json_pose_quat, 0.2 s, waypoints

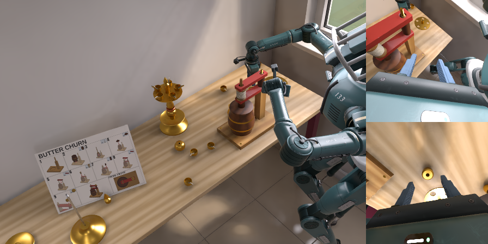R 442 -465 872, 0 1 -100, 29 -96 -1, 68. L 340 -78 1110, -15 -70 -70, -97 23 -2, 52. Base. Camera 490 1153 2141, 17 -70 -70, -99 -12 -11
{"right": {"position": [0.442, -0.465, 0.872], "rotation": [0.004, -0.989, -0.148, -0.001], "gripper": 0.068}, "left": {"position": [0.340, -0.078, 1.110], "rotation": [0.300, 0.569, -0.724, 0.248], "gripper": 0.052}, "base": [0.000, 0.000, 0.000]}

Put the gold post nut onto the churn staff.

{"right": {"position": [0.440, -0.468, 0.854], "rotation": [0.001, -0.989, -0.145, 0.000]}, "left": {"position": [0.340, -0.077, 1.110]}}
